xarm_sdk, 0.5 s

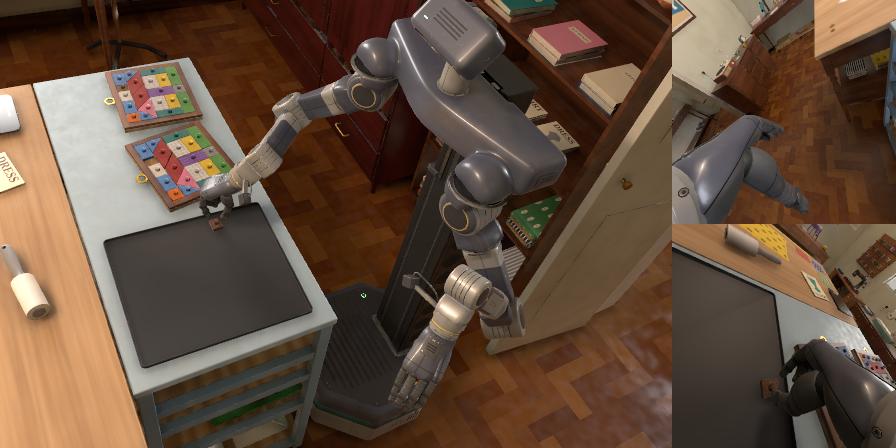R 482 -222 51, 0 0 -100, 85 -53 0, 11, tips 15 28 125, 15 65 126, 7 43 74, -10 40 66, -22 39 59. L 310 420 170, 0 0 -100, -87 -50 0, 96, tips 15 12 123, 21 -106 124, 4 -106 125, -13 -107 122, -28 -104 102. Base. Camera 848 786 1296, -39 -52 -75, -88 46 14
right.set_servo_cartesian([482.0, -221.8, 51.3, -180.0, -0.2, 58.2])
right.set_gripper_position(98)
right.move_thumb(15.1, 28.2, 124.6)
right.move_index(15.2, 65.4, 125.9)
right.move_middle(6.5, 43.3, 74.2)
right.move_ring(-9.8, 40.1, 66.0)
right.move_little(-21.6, 38.9, 59.2)
left.set_servo_cartesian([309.5, 420.1, 169.8, 179.9, 0.2, -59.9])
left.set_gripper_position(850)
left.move_thumb(15.1, 12.0, 123.1)
left.move_index(21.1, -105.7, 124.2)
left.move_middle(4.0, -106.2, 125.3)
left.move_ring(-12.5, -106.9, 121.5)
left.move_little(-28.1, -104.4, 102.2)
base.move(0.0, 0.0, 0.0)

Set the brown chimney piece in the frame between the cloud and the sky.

right.set_servo_cartesian([482.2, -222.6, 38.2, -180.0, -0.2, 58.2])
right.move_thumb(15.1, 28.4, 124.6)
right.move_index(14.6, 65.6, 125.8)
right.move_middle(6.5, 43.3, 74.4)
right.move_ring(-9.8, 40.1, 65.6)
right.move_little(-21.4, 38.9, 59.1)
left.set_servo_cartesian([309.6, 420.0, 169.8, 179.9, 0.2, -59.9])
base.move(-0.1, -0.2, 0.0)
